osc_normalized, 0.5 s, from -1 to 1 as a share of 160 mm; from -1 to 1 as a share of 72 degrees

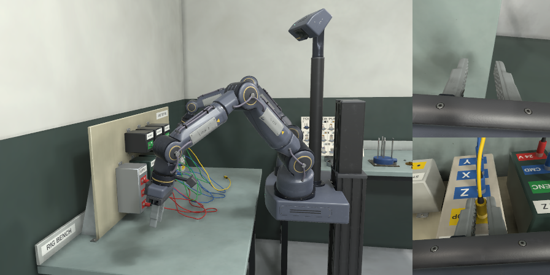R 645 -269 229, 35 0 -94, -1 100 0, 14. L 486 570 163, 21 0 -98, 1 100 0, 34. Base. Camera 137 1500 574, 20 -97 -16, -98 -20 -2

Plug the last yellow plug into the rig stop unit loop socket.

[-0.002, 0.001, -0.001, 0.000, 0.000, 0.000, 0.39, -0.002, 0.000, 0.001, 0.000, 0.000, 0.000, 0.38, 0.000, 0.000, 0.000]
